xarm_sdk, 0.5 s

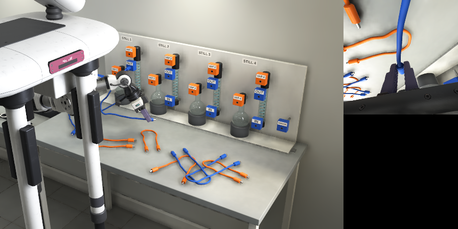R 687 1 85, 29 -38 -88, 79 61 -1, 14. Base. Camera -820 -1004 999, 77 45 -44, 51 -86 1
arm.set_servo_cartesian([686.5, 1.2, 85.2, -179.5, 28.4, 128.0])
arm.set_gripper_position(110)
base.move(0.0, 0.0, 0.0)

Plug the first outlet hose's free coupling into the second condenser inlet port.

arm.set_servo_cartesian([711.2, -6.5, 96.5, -179.7, 30.8, 149.1])
arm.set_gripper_position(0)
base.move(0.1, 0.0, 0.0)
